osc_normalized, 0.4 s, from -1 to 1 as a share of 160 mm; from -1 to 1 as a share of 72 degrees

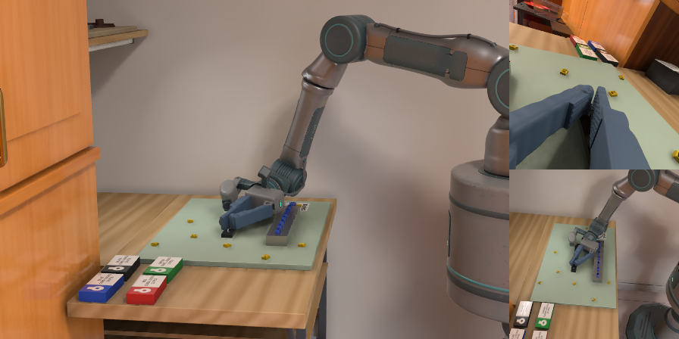R 632 146 39, 14 96 -22, 99 -13 7, 3. Base. Camera -243 1725 536, 44 -87 -21, -89 -45 -1

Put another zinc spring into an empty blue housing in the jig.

[0.000, 0.004, 0.053, 0.000, 0.000, 0.000, 0.90, 0.000, 0.000, 0.000]
